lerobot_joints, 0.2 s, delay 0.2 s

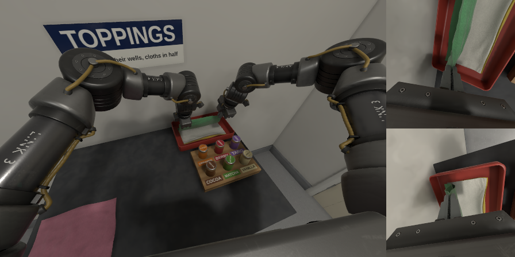R joints 108 31 -122 93 -51 -5 52, 660 -248 101, 41 7 -91, -90 -15 -42, 3. L joints 105 -12 -116 72 -68 -2 94, 623 -30 101, 41 7 -91, -90 -15 -42, 3. Torso joints 671. Base. Head -9 46. Camera 130 -12 568, 69 -10 -72, -15 -99 0
{"right_j1.pos": 107.7, "right_j2.pos": 30.8, "right_j3.pos": -121.9, "right_j4.pos": 92.8, "right_j5.pos": -51.3, "right_j6.pos": -5.3, "right_j7.pos": 52.5, "right_grip.pos": 2, "left_j1.pos": 105.0, "left_j2.pos": -11.8, "left_j3.pos": -116.5, "left_j4.pos": 72.2, "left_j5.pos": -68.1, "left_j6.pos": -1.7, "left_j7.pos": 94.4, "left_grip.pos": 2, "t1.pos": 671.2, "forward.pos": 0.0, "left.pos": 0.0, "turn_left.pos": 0.0, "pan.pos": -8.7, "tilt.pos": 45.9}

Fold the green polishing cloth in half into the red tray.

{"right_j1.pos": 107.0, "right_j2.pos": 29.7, "right_j3.pos": -123.8, "right_j4.pos": 92.2, "right_j5.pos": -53.0, "right_j6.pos": -0.8, "right_j7.pos": 53.0, "right_grip.pos": 0, "left_j1.pos": 102.6, "left_j2.pos": -11.5, "left_j3.pos": -115.4, "left_j4.pos": 72.0, "left_j5.pos": -68.3, "left_j6.pos": 1.8, "left_j7.pos": 93.9, "left_grip.pos": 0, "t1.pos": 671.4, "forward.pos": 0.0, "left.pos": 0.0, "turn_left.pos": 0.0, "pan.pos": -8.7, "tilt.pos": 45.8}
